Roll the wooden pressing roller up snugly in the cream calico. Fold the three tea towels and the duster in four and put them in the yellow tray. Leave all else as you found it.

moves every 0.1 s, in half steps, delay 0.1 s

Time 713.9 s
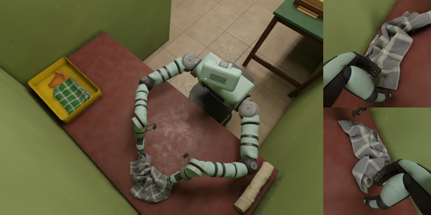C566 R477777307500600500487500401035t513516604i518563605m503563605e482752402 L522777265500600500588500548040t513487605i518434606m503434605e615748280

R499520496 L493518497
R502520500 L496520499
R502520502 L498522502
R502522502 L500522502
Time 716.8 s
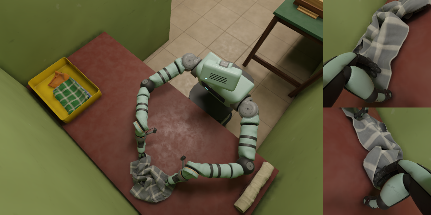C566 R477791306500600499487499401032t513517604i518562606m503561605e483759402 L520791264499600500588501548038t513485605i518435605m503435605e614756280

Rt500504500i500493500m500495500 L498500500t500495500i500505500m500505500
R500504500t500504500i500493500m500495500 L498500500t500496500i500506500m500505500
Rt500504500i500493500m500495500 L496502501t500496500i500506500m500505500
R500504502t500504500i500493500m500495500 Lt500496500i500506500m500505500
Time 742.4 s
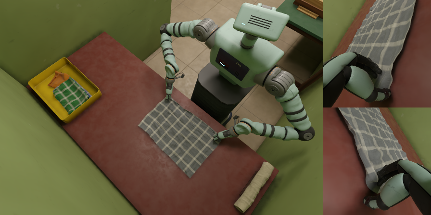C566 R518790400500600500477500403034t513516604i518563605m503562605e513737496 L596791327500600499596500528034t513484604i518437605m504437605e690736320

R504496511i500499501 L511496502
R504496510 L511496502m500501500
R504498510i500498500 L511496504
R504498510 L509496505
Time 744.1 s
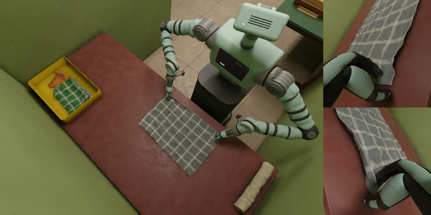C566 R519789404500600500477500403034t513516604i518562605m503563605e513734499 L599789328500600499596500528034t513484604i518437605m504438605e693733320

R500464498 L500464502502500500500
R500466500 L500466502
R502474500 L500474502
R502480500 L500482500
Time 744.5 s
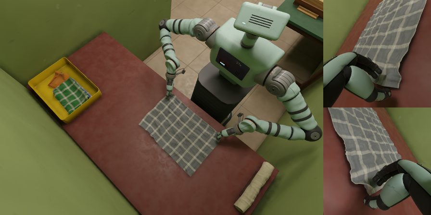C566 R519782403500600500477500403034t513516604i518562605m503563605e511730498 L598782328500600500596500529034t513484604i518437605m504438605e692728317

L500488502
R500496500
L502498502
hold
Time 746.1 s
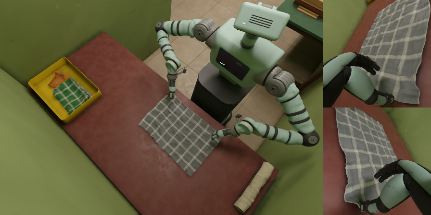C566 R523775396500600500494500400055t513506604i518573605m503574605e505729490 L589775324500600500599500516055t513495605i518427605m504427605e683726309

R532476462500470500500 L432474485500526502500
R534478460500470500500 L431478486500526502500
R534480460500470500500 L429480486500528502500
R536484461500470498500 L425482487500528500500
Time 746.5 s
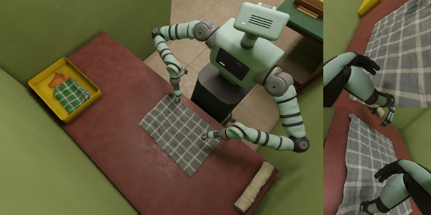C566 R531770386499600501521501402056t513505604i518573605m503574605e499730475 L571770320500600500600500494056t513495604i518426605m503427605e664726301

R536484461500470498500 L421482489498528500500
R536484459500470500500 L419484492498528502500
R538486461500470500500 L418486494500528502500
R538488463498472498500 L418486494500530500500e407508504
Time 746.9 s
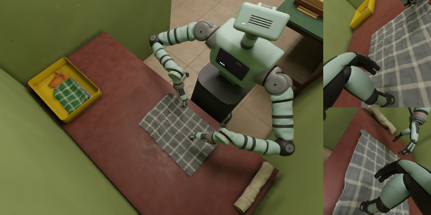C566 R539767377499600501543501410056t513505604i518573605m503574605e496731460 L553767317500600500596500472056t513495604i518426605m503427605e645726299

R536488463498474498500 L418486496498530500500
R534490464500474500500 L416488498498528502500
R535492466500474500500e508506440 L418490498500528502500
R533494468500478500500e511508447 L425494499500526502500
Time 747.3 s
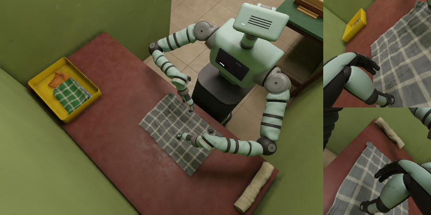C566 R546765369499600500559501419056t513505604i518573605m503574605e496732450 L537765316500600500588500453056t513495604i518426605m503427605e629726300

R530494472500482498500 L435494501498522502500
R523496482500486498500 L454494502498516500500
R516496489498490500500 L470496501498510500500
R509496494 L484498501
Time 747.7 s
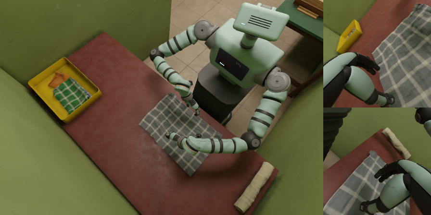C566 R552765363500600501571500429056t513505604i518573605m503574605e498733439 L521764316500600501578500438056t513495604i518426605m503427605e609723307

hold
R502498502500500500500
hold
hold
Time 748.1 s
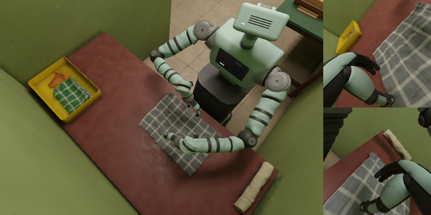C566 R553765362500600500572500430056t513505604i518573605m503574605e499733438 L520764316500600500578500437056t513495604i518426605m503427605e608723308

L502496502
R500502502e493496497 L502502502
R500518500e480490491 L502520502e494530501
R502534500e471494487 L502538500e494552499
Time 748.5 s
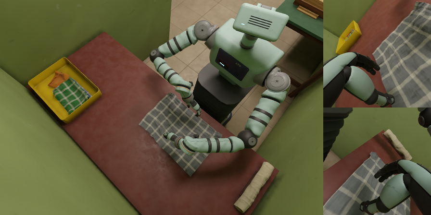C566 R553767362500600500572500430056t513505604i518573605m503574605e497732438 L520767316500600500578500437056t513495604i518426605m503427605e608726308

R500544500502500498500e471506487 L500546500e495560495
R500546500e475512486 L500544500e496558490
R502538502500500500500e477512484 L502536500500500500500e498550486
R503522504e475508482 L503520504e497542482
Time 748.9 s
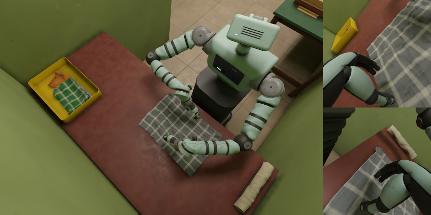C566 R552777362501600501571500430056t513505604i518573605m503574605e492733436 L519776315500600500578500437056t513495604i518426605m503427605e608736306

R502504502498500502500e481494485 L503502504e498522486
Re491488493 L502492502
hold
hold
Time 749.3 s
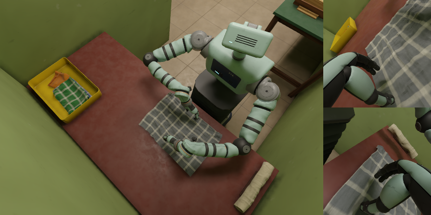C566 R552778362499600500571500430056t513505604i518573605m503574605e488733433 L519778315500600500578500437056t513495604i518426605m503427605e608741303

hold
R502504500 L498504500500502500500
R504508499500498500500 L494510499
R506512499 L487516498500504500500
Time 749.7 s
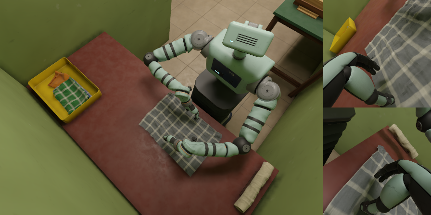C566 R553779362500600500572501430056t513505604i518573605m503574605e489733433 L519779316500600500577500437056t513495604i518426605m503427605e608741303

R510516498500496498500 L484518499498506500500
R510520498 L482520499498506500500
R508520499500498500500 L484520499
R508514499500498500500 L487516498500504500500
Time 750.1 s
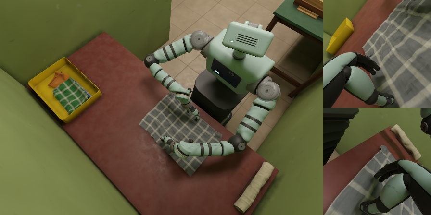C566 R554783361500600500573500432056t513505604i518573605m503574605e490736432 L515783315500600500575500434056t513495604i518426605m503427605e603742307

R506508499 L492510499
hold
L500498502
hold
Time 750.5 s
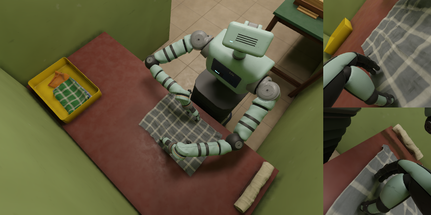C566 R555785361501600500574500433056t513505604i518573605m503574605e491738431 L513786314500600500574500433056t513495604i518426605m503427605e600742309

R502498500
hold
R502502502 L502500502
R500506502 L503506504
R500512502498498502500 L501512504
R500518502 L501516504500500502500
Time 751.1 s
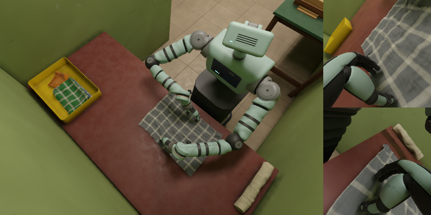C566 R555786361501600500574500433056t513505604i518573605m503574605e491739432 L513787315500600500574500433056t513495604i518426605m503427605e600743309

R500516502 L501512504
R502508502 L501506504
R502502502 L502502502
hold
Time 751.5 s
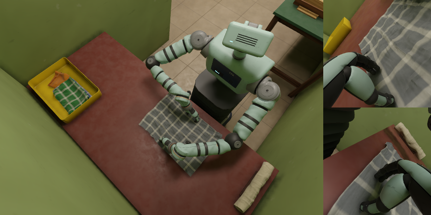C566 R555790361500600500574500433056t513505604i518573605m503574605e492741432 L513790315499600500574501433056t513495604i518426605m503427605e600745310

hold
hold
R502498502 L502498502
R502500502 L502500502
R502502502
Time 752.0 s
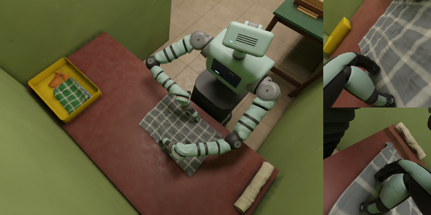C566 R555790361500600500574500433056t513505604i518573605m503574605e492741432 L513791315499600500574501433056t513495604i518426605m503427605e600745310

L502500502
hold
R502500500 L502500502
R500502500 L502502502
R500502502
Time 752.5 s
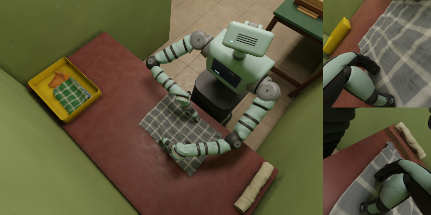C566 R555791361500600499574500433056t513505604i518573605m503574605e492741432 L513791315499600500574501433056t513495604i518426605m503427605e600745310

Lm500499500
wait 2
Rt500506500i500495500m500495500 Lt500495500i500506500m500505500
hold
Rt500506500i500495500 Li500506500
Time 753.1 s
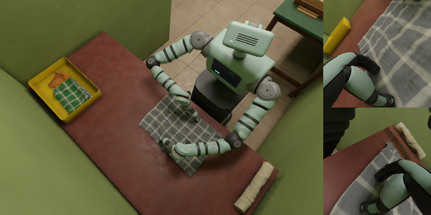C566 R555791361500600499574500433055t513506604i518573605m503573605e492741433 L513791315499600500574501433055t512495604i518427605m503427605e600745311

Rt500506500i500495500m500495500 Lt501495500i500505500m500505500
R500504500i500495500m500495500 Lt501495500i500505500m500505500
Rt500504500i500495500 Lt501495500i500505500
R500502502t500504500i500495500m500496500 Lt500495500i500505500m500504500
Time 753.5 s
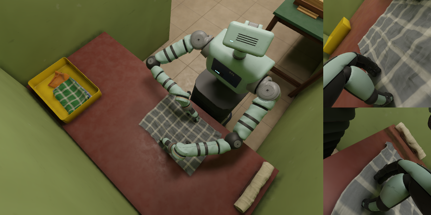C566 R555791361500600499574500433044t513511604i517568605m503567605e492741432 L513791315499600500574501433045t512491604i518434605m503434605e600745311

Rt500504500i500495500m500496500 Lt500495500i500505500m500504500
Rt500504500i500495500m500496500 Lt500495500i500505500m500504500
Rt500504500i500495500m500496500 Lt500495500i500505500m500504500
Rt500504500i500495500m500496500 Lt500495500i500505500m500504500
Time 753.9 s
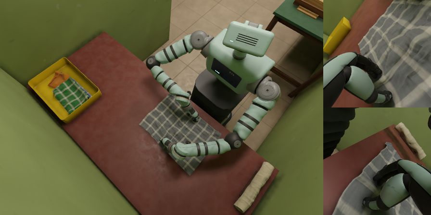C566 R555791361500600499574500433036t512514604i517564605m503563605e492741432 L513791315499600500574501433036t512488604i518439605m503438605e600745311

R500504500t500504500i500495500m500496500 Lt500495500i500505500m500504500
Rt500504500i500495500m500496500 Lt501495500i500505500m500504500
Rt500504500i500495500m500496500 Lt501495500i500505500m500504500
R500502502t500504500i500495500m500496500 Lt501495500i500505500m500504500
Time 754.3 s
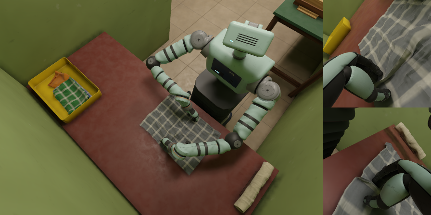C566 R555791361500600499574500433029t512517604i517560605m503558605e492741432 L513791315499600500574501433027t512484604i518444605m503443605e600745311

Rt500504500i500495500m500496500 Lt500495500i500505500m500504500
Rt500504500i500495500m500496500 Lt500495500i500505500m500504500
R500504500t500504500i500495500m500496500 Lt500495500i500506500m500504501
Rt500505500i500495500m500496500 Lt500494500i500506500m500504500
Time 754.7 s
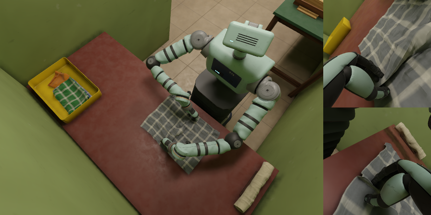C566 R555791361500600499574500433019t512521604i517554605m503552605e492741432 L513791315499600500574501433017t512479605i518450606m503448605e600745311

Ri500495500m500496500 Lt500494500i500506500m500505500
Rt500505500i500494500m500496500 Lt500493500i500507499m500505500
R498504502t500506500i500494500m500495500 Lt500493499i500507498m500505500
Rt501506500i500494500m500495500 Lt500493500m500505500
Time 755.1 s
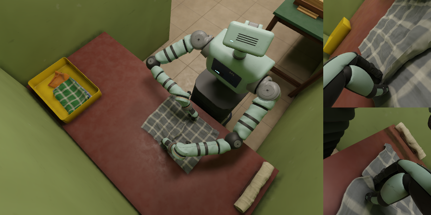C566 R555791361500600499574500433011t512525605i517548606m503548605e492741432 L513791315499600500574501433006t512474605i518457606m503454605e600745311

R500502502t501506500i500493499m500495500 Lt501493500i499504499m500505500
Rt500507499i500493498m500495500 Lt501498500m500506500
R500504500t500507499i500493498m500495500 Lt501490497m500503498
Rt500504499i500497499m500498499 Lt503475490i498513494m501508495
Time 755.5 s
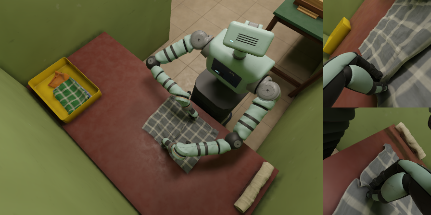C566 R555791361500600499574500433002t512529605i517543606m503543606e492741432 L513790315499600500574501433002t512473606i518459605m503458606e600745311

Rt502517494i499490496m501495497 L502502500t505463481i497521488m501511492
Rt504531486i498481490m501491494 Lt506460478i497524486m501513493
Rt506539478i497476486m501487493
R500502502
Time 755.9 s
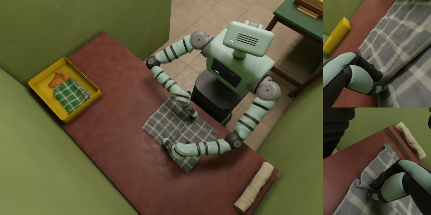C566 R555791361500600500574500433000t512530605i518541605m504541605e492741432 L513791315499600500574501433000t512471605i518459605m504459605e600745311

Lt506460477i497524485m501513492
R500504502 Li497525485
hold
L502504502
hold
L502502500
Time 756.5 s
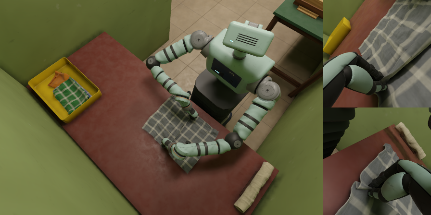C566 R555791361500600499574500433000t512531605i518541605m504541605e492741432 L513791315499600500574501433000t512471605i518459605m504460605e600745311

hold
hold
hold
R500502502
hold
hold
R500504502
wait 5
R500502502
hold
hold
R500504502
hold
hold
hold
R500500502t505532483i497479488m500489494 L502498502t505464482i497521488m501511494
R500494502t504529486i497481490m500490495 L502494502t504468485i497519490m501510495
R500486502t504526488i497483491m500491495 L502486500t504470487i498517491m501509495
R502478502t503524490i498485493m500492496 L502476502t503472488i498516492m501508495
R502472502t503523490 L503470504t503473490i498515493m502508496
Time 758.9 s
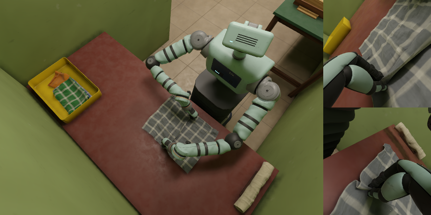C566 R555789361500600500574500433000t512531605i519541605m505541606e491740432 L513789315499600500574500433000t512471605i518459605m502460605e600744310

R500468500502502500500t503522491i498486494m499493496 L502470502500500498500t503474490i498515493m502507496
R500470500t503521492 L502472502t503475490i499514493
R500474500i499487494 L502474502t503476491
R502482502 L502480502i498513494m502507497
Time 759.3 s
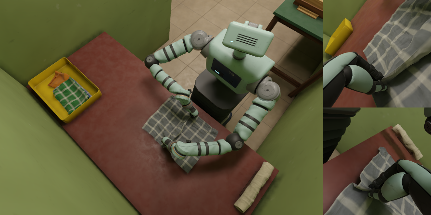C566 R554784361500600500574500433000t511530605i516541605m504541606e490736431 L513784315500600500574500433000t512471606i518459605m502460605e600742309

R502488502t504521492 L502486502
R502492502i499488494
Rt504520492 Lm502507496
Rm500493496
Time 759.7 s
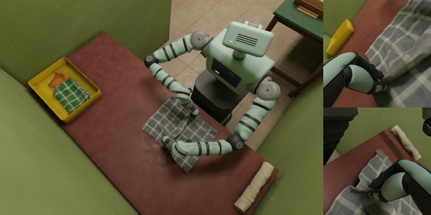C566 R554781361500600500574500433000t511531605i518541605m504541606e490734431 L513781315500600500574500433000t513471606i519459605m502460606e600741308

Ri498488495
hold
Rt504519493
Ri496491496
